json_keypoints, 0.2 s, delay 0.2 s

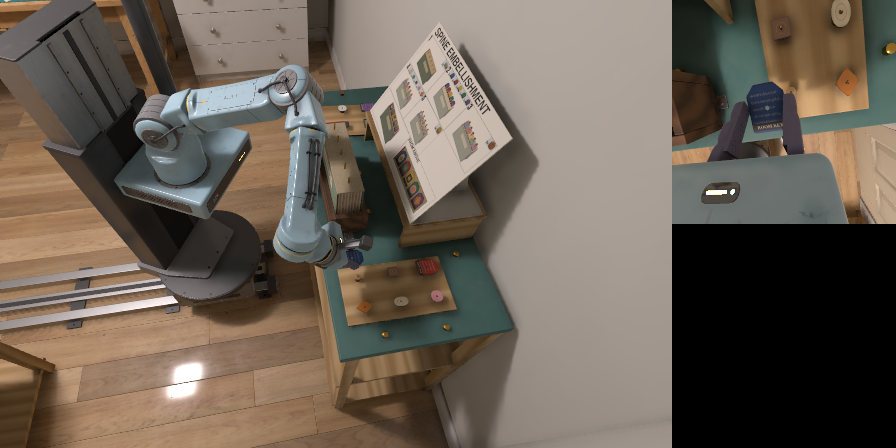R 650 -196 888, 57 29 -77, 46 -89 1, 41. Base. Camera 708 -609 1670, -14 54 -83, 95 30 4
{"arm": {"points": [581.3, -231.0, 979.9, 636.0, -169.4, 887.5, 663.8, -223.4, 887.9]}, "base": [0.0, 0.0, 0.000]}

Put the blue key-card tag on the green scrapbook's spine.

{"arm": {"points": [531.3, -190.2, 1054.8, 587.1, -131.0, 962.4, 612.1, -179.8, 962.6]}}
